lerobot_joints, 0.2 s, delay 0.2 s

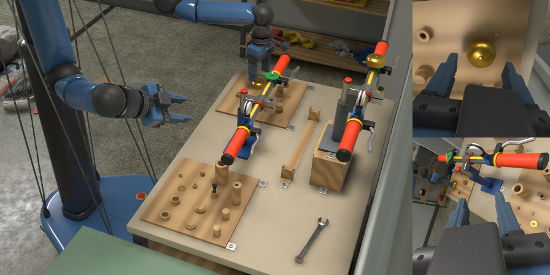R joints 32 11 106 63 -105 -28, 519 -262 288, 43 75 -50, 51 -66 -55, 42. L joints 13 17 75 0 -91 153, 528 317 54, 0 0 -100, 25 97 0, 70. Torso joints 836. Base. Camera 1016 -1218 1088, -32 70 -64, 91 40 -1
{"right_j1.pos": 31.9, "right_j2.pos": 10.6, "right_j3.pos": 105.8, "right_j4.pos": 63.4, "right_j5.pos": -104.5, "right_j6.pos": -27.9, "right_grip.pos": 45, "left_j1.pos": 12.7, "left_j2.pos": 16.9, "left_j3.pos": 74.6, "left_j4.pos": 0.0, "left_j5.pos": -91.4, "left_j6.pos": 152.6, "left_grip.pos": 74, "t1.pos": 835.9, "forward.pos": 0.0, "left.pos": 0.0, "turn_left.pos": 0.0}

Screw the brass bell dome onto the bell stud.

{"right_j1.pos": 31.9, "right_j2.pos": 10.6, "right_j3.pos": 105.8, "right_j4.pos": 63.4, "right_j5.pos": -104.5, "right_j6.pos": -27.9, "right_grip.pos": 45, "left_j1.pos": 12.8, "left_j2.pos": 17.6, "left_j3.pos": 67.8, "left_j4.pos": 0.0, "left_j5.pos": -85.3, "left_j6.pos": 152.6, "left_grip.pos": 74, "t1.pos": 835.9, "forward.pos": 0.0, "left.pos": 0.1, "turn_left.pos": 0.0}
